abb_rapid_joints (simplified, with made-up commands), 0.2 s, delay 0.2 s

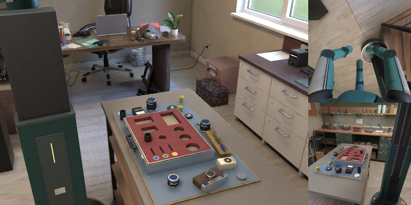R joints 8 31 86 22 -83 149, 594 -29 184, -1 0 -100, -89 -45 1, 41, tips 0 -29 153, 24 14 152, -25 14 153. Torso joints 772. Base. Camera -1374 30 885, 82 -35 -45, -39 -92 -1
MoveAbsJ [7.8,30.7,85.8,21.7,-82.7,149.2], v10, fine, tool0;
g_MoveTo 40.7;
Set_thumb [0.0,-29.3,152.9];
Set_index [24.0,13.9,152.2];
Set_middle [-25.0,14.4,152.6];
Set_torso [772.4];
Set_base [0.0,0.0,0.0];

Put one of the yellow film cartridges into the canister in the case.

MoveAbsJ [7.9,30.7,85.6,21.8,-82.6,149.1], v100, fine, tool0;
g_MoveTo 40.9;
Set_thumb [0.0,-29.0,152.9];
Set_index [23.7,13.4,152.1];
Set_middle [-24.9,13.9,152.6];
Set_base [1.8,-0.1,-2.4];
